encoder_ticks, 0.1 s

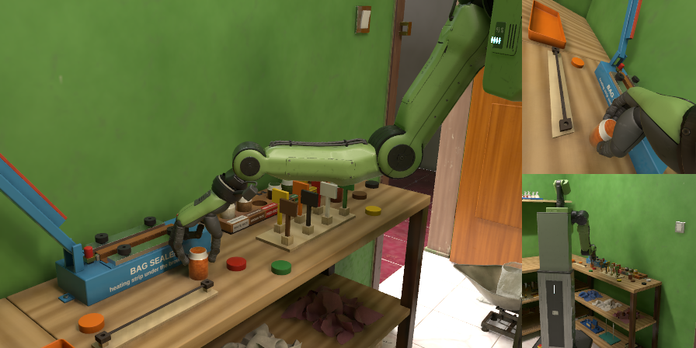R joints 23 -1 69 -55 -1, 621 -146 845, 0 0 -100, 100 2 0, 37, tips 15 18 125, 24 69 125, 7 71 125, -10 40 66. Torso joints 814. Base. Camera 546 795 1320, -5 -95 -30, -100 5 1
2314,2039,2834,1420,2034,37,15,18,125,24,69,125,7,71,125,-10,40,66,814,0,0,2048

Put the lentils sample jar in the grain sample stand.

2312,2040,2839,1416,2035,19,16,31,123,23,67,124,7,64,124,-10,40,64,814,0,0,2048
